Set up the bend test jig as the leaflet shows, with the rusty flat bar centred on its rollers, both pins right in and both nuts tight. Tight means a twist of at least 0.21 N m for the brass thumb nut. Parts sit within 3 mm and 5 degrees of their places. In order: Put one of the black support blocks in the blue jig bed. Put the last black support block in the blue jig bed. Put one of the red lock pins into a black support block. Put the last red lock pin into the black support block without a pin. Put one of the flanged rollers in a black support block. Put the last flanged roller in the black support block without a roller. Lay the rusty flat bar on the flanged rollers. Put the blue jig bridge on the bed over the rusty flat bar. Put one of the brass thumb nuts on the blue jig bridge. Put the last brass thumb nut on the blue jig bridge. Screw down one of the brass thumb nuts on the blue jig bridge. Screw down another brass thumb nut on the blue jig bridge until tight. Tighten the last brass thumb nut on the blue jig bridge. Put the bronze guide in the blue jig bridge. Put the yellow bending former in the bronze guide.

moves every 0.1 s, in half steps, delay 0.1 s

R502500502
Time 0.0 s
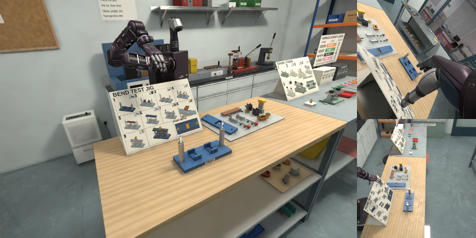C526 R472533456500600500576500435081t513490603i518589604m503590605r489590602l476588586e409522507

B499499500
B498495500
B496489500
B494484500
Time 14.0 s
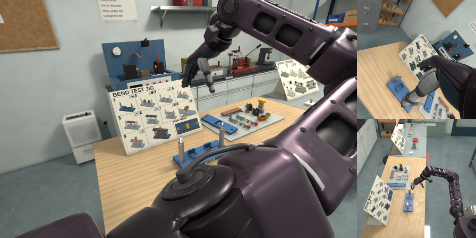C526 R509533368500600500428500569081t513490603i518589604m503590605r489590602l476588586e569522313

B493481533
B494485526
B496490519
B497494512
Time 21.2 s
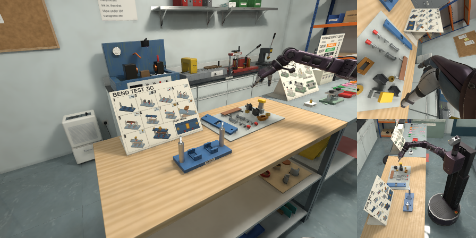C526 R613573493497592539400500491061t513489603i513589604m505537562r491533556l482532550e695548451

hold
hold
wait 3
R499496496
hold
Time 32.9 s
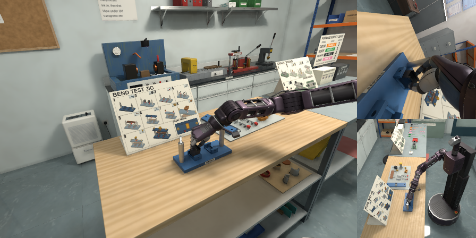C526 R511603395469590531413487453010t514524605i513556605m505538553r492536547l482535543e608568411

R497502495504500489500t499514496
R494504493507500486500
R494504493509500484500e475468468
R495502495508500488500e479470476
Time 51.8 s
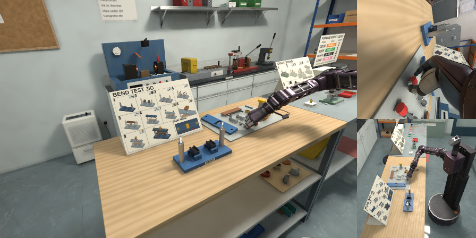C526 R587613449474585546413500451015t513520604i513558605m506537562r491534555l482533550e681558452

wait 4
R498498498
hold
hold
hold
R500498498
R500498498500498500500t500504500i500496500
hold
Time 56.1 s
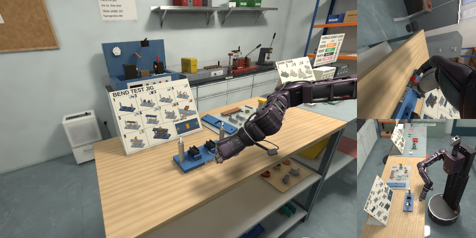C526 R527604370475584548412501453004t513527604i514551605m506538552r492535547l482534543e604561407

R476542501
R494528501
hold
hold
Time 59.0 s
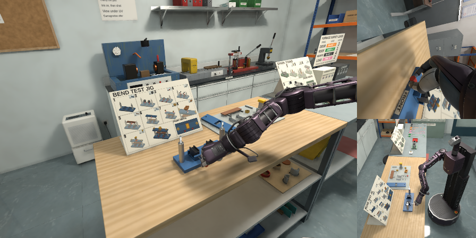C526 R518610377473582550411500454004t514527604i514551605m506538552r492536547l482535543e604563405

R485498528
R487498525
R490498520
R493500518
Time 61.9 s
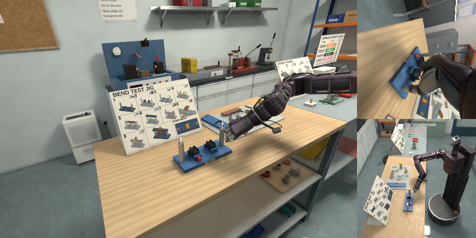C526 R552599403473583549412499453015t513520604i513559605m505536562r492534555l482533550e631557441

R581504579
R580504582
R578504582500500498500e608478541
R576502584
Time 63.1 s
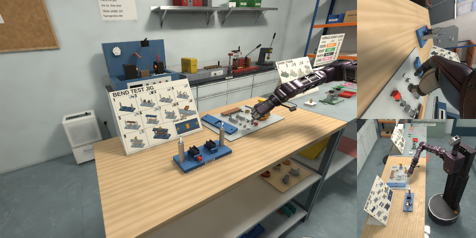C526 R596605452473585546413499450015t513520604i513559605m505536562r492534555l482533550e690547452

R526544529
R510542510
R500526498
hold
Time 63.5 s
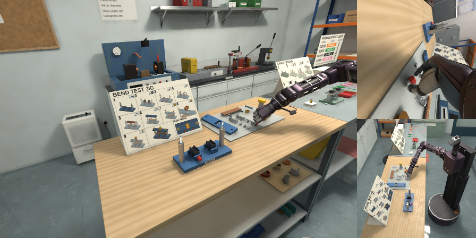C526 R600613457473585546413500450015t513520604i513559605m505536562r492534555l482533550e691549452

R499500496
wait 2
R498498498
Rt500504500i500495500
R497498496
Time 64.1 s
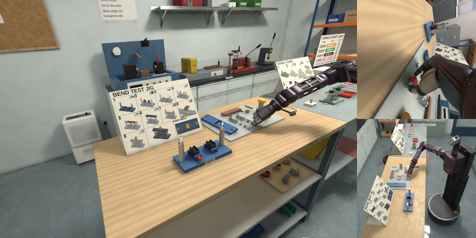C526 R600613456473585546413500450015t513520604i513559605m505536562r492534555l482533550e691549452

Rt500504500i500495500
Rt500504500i500495500
R500498498i500495500
Rt500504500i500495500
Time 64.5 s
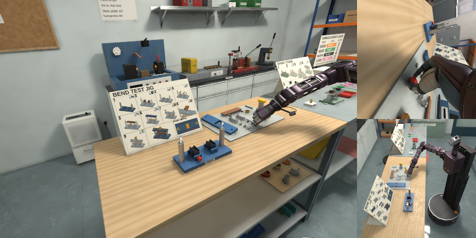C526 R599613456473585546413500450007t513525604i513553606m505536562r492534555l482533550e691549452

Rt500501500i500498500
Rt501505499i501494498
Rt501510497i502489496m500500498r500500498l500500498
Rt501513496i502487495m500500497
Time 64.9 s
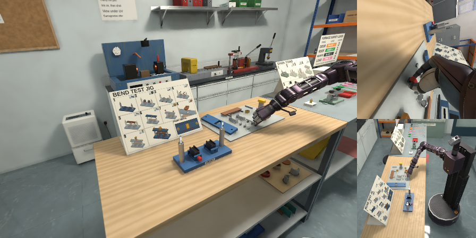C526 R599613456473585546413500450005t513526605i513551606m505536562r492534555l482533550e691549452

R500496498t501513495r500500497l501500498
R499482496t501514495i502487495m500500497l501501498
R496466493r500500498
R489456474m500500497r500500498l500500498
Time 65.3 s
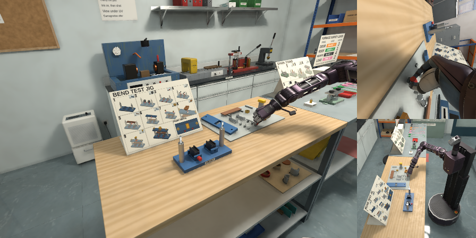C526 R599611456473585546413500450004t513527604i513550605m505537559r492534552l483534547e692548452

R476456452
R464462426t501513496m500500497r500500498l500500498
R455472409e447504511
R451482400m500500498r499500498l500500498
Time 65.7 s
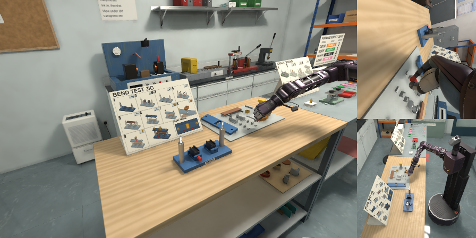C526 R594603446473585546413500450004t513527604i513550605m505537556r492534550l482534545e686548453

R451488400500502500500
R451494398m500501498r500501498l500501499
R451496398
R449498398
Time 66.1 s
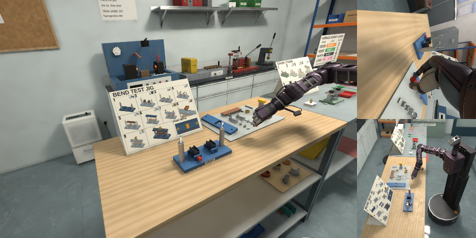C526 R585601426474585546413500451004t513527604i513550605m505537554r492534548l482534544e668552454

R449500398e389526478
R445500399502502500500r499501499l500501499e384520471
R443500401
R438498405
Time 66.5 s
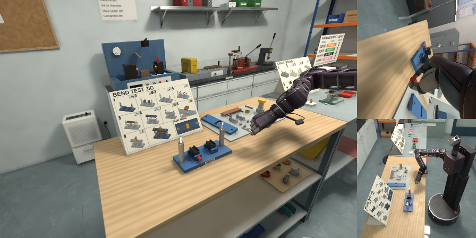C526 R574601407475585547412500452004t513527604i513550605m505538553r492535547l482535543e645557448

R435498409e394514442
R426498415e395492438
R419500425500500502500e405484436
R412502438e419490435
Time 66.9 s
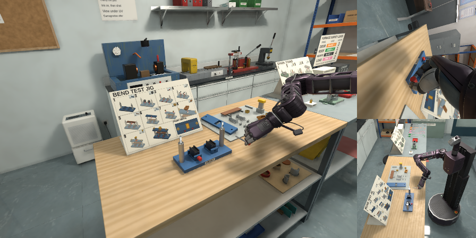C526 R560601390475585547412501452004t513527604i513550605m505538553r491535547l482536543e625557436

R408508451e431502432
R419522465e450512443
R438536474500500502500
R464544485
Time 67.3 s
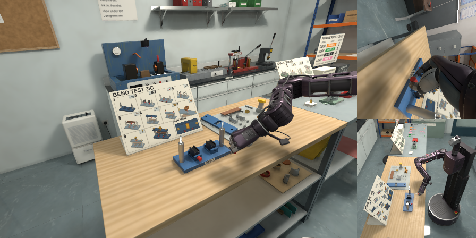C526 R543604381475585547412501453004t513527604i513550605m505538553r491535547l482536542e614559424

R487542495
R498526500
hold
hold
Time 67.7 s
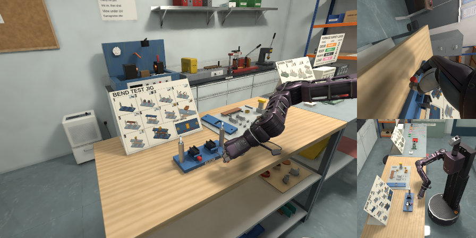C526 R540611380475584547412500453004t513527604i513550605m505538553r491535547l482536542e613562422

hold
R500500502502500502500
R499500504504502501500
R499500506
R499498504
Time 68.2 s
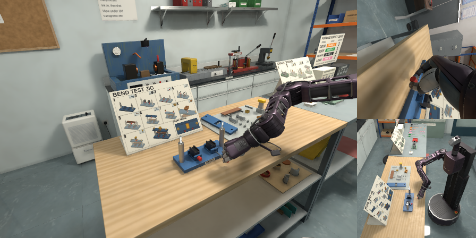C526 R540611381474583549412500453004t513527604i513550605m505538553r491535547l482536542e613562422

R497498507
R497498507
hold
hold
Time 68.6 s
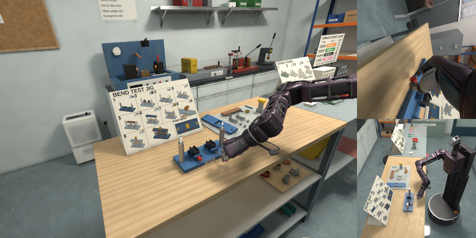C526 R539611383475583549412500453004t512527604i513550605m505538553r491535547l482536542e614562423

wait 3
R501500496
hold
hold
Rt502514496r500501500
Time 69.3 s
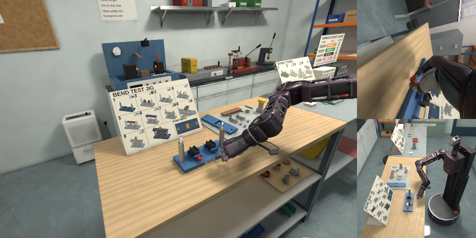C526 R539611382474583549412500453004t512527604i513550605m505538553r491535547l482536542e613562423

hold
hold
R497498505500498502500
R492498512
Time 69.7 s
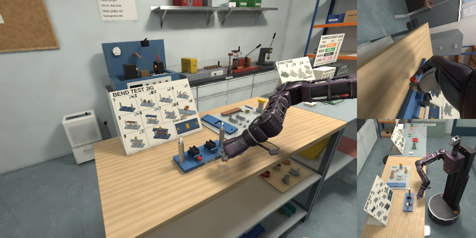C526 R539611383474583549412500453004t513527604i513550605m505538553r491536547l482536542e614562423

R489498518
R488498521
R486498523
R485498526
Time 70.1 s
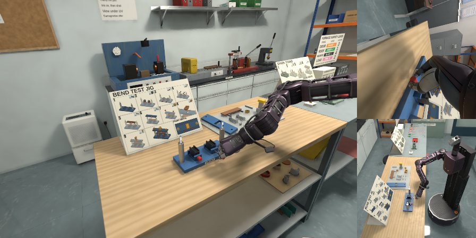C526 R536611387473583549412500453004t513527604i513550605m505538553r491536547l482536542e614562424

R485498526
R487498525
R490498520
R491500516
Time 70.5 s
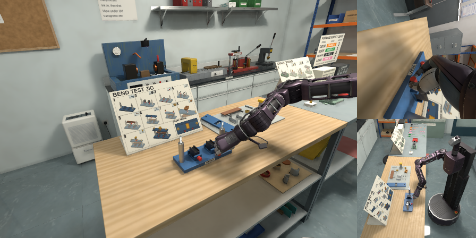C526 R534610392473583549412500453004t513527604i513550605m505538553r491536547l482536542e615561426

R492500512
R496500509
hold
R500498500
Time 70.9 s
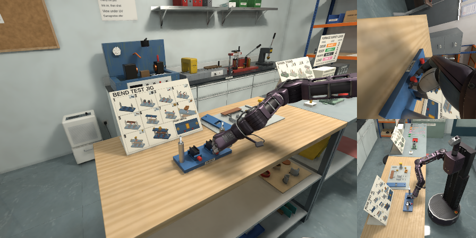C526 R532611395473583549412500453004t513527604i513550605m505538553r491536547l482536542e616561426

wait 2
Rt501507498i501494498
Rt499500500i500500501
Rt500498500i500502500
Rt500496500i500504500
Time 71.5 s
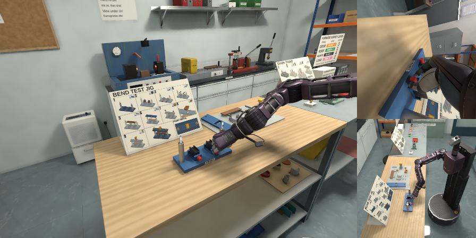C526 R532610395473583549412500453006t513526604i513551606m505538553r491536547l482536542e615561426

Rt500493500i500507499m500500502r500500501l500499501
R500498498m500500503r500497503l501498503
R502484498t500497500m500499503r500499504l500499503e496482503
R501466496m500499506r500499503l500499505
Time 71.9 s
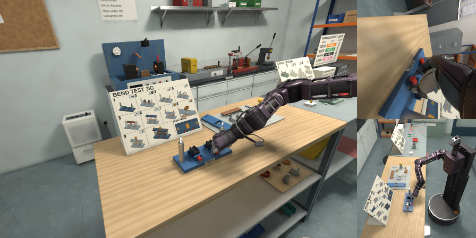C526 R532610395473583549412500453015t513520604i513558605m505538555r492534549l482534544e615560426

R502448498m500499506r500500505l500499504
R501440496m500500502l500500502
R502442498m500500502r500500504l500500501
R502450498m500500502l500500501
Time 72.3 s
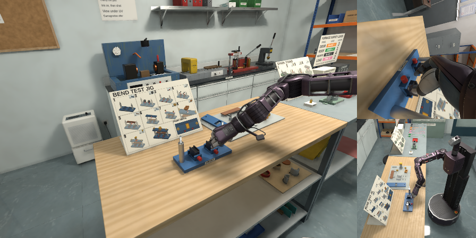C526 R532600395473583549412499453015t513520604i513559605m505536560r492534554l482533548e615553428

R502470498m500500502r500500501l501499502
Rm500500502l501500501
Rl501500501
hold
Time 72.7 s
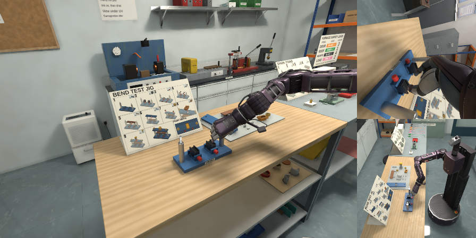C526 R532595395473583549412500453015t513520604i513559605m505536562r492534556l482533550e615551428

hold
B502503498
B507510491
B515520481
B523530473
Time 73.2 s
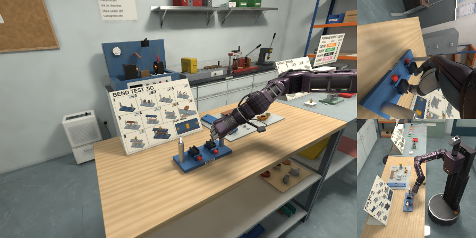C526 R531595396474583549411499454015t513520604i513559605m505536563r492534556l482533550e613551427

R493502497 B530539465
B535545459
B539549455
B539549455
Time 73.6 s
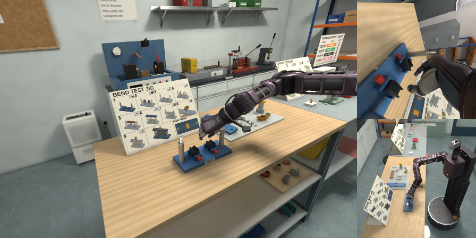C526 R518595402480583552407500464015t513520604i513559605m505536563r492534556l482533550e602551424

B538548456
B535544459
B530539464
B523530473
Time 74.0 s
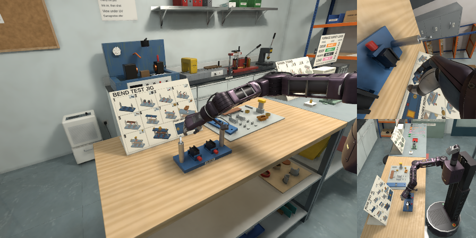C526 R504596411487583554403500476015t513520604i513559605m505536563r492534556l482533550e591551423

B515520482
B507509492
hold
hold
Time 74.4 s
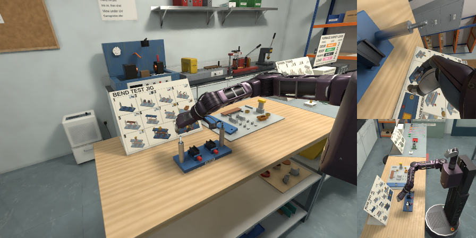C526 R499596415489583554402500481015t513520604i513559605m505536563r492534556l482533550e588551423

hold
hold
hold
hold
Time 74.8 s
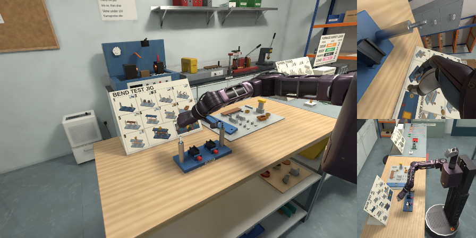C526 R499595415489583554402500481015t513520604i513559605m505536563r492534556l482533550e588551423

hold
R516500509500502500500t500490500i500510500
R531502524498506500500t500481500i500519500
R549502539492516500500
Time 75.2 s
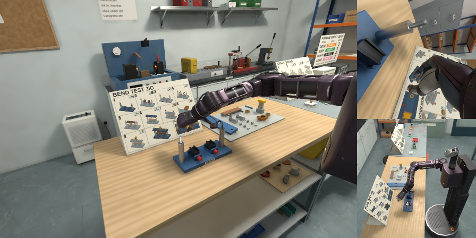C526 R501596416489583554402500482022t513515605i513564605m505536563r492534556l482533550e591551424

R559502547487526498500
R563502550485534497500
R563504550484536499500t500499500
R563506550484536499500e553500520
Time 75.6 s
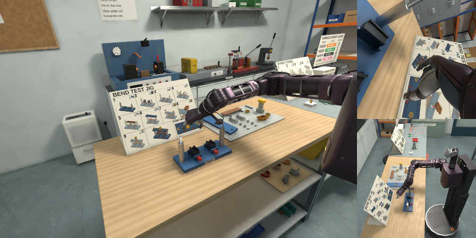C526 R513596426499588548400499500043t513501604i513578605m505536563r492534556l482533550e601552429

R561504551484536501500e553498518
R564504552484536501500e552498516
R564504552484536503500e558500515
R566506554484534503500
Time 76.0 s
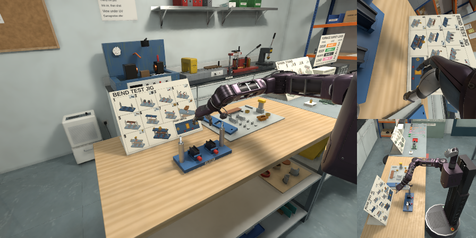C526 R526598436508593536403499524043t513501605i513578605m505536563r492534556l482533550e612552432

R564506552485534505500
R564506552485534507500
R564506552485536507500
R566506552485536507500
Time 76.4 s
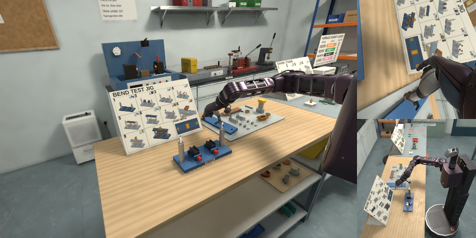C526 R539599447511596524411499546043t513501605i513578605m505536563r492534556l482533550e623553433

R566508552487536507500
R566508554487534509500
R566510552488534511500
R566512552488536513500e558494496
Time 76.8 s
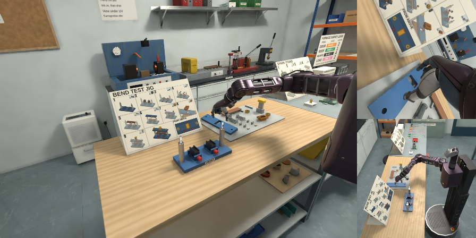C526 R552601457510599511425500566043t513501605i513578605m505536563r492534556l482533550e634554433

R568512552490536512500e552494495
R565514550490536512500
R563518548492532512500
R558528545494524509500
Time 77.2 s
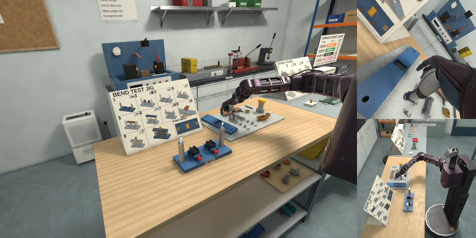C526 R565604467503600502443500582043t513501605i513578605m505536563r492534556l482533550e644554432

R548536537497512505500
R529540521
R509538506
R500526498
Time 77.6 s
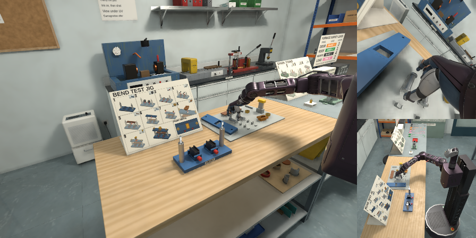C526 R573611474500600500450500587043t513501605i513578605m505536563r492534556l482533550e648556431

hold
R500500498
hold
hold
hold
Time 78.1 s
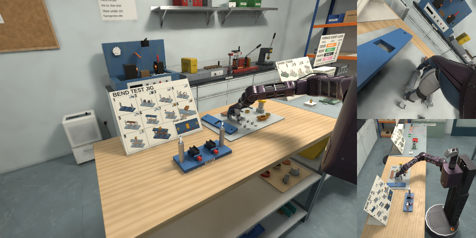C526 R573614474500600500450500587043t513501605i513578605m505536563r492534556l482533550e647557431

hold
R500498498500502500500
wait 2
R498498500
Rt500504500i500494500
